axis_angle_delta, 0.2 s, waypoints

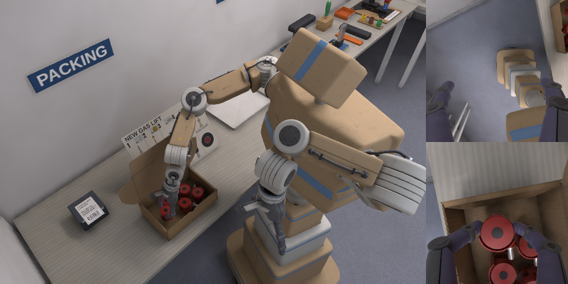R 534 -164 88, 34 4 -94, 12 -99 0, 41, tips 0 -29 145, 0 29 146. L 334 239 494, 0 0 -100, 0 -100 0, 126, tips 0 75 146, 0 -74 147. Base. Camera 602 569 1276, -25 -62 -74, -91 41 -4

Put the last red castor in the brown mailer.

right position: 0.0 0.0 -2.7; rotation: 0.17 -0.98 0.07 0.3; gripper: 2.6; thumb: 0.0 2.2 -0.8; index: 0.0 -3.2 -1.2
left position: 0.0 0.0 0.0; rotation: 1.00 -0.07 -0.04 0.1
base: 0.0 0.0 0.0
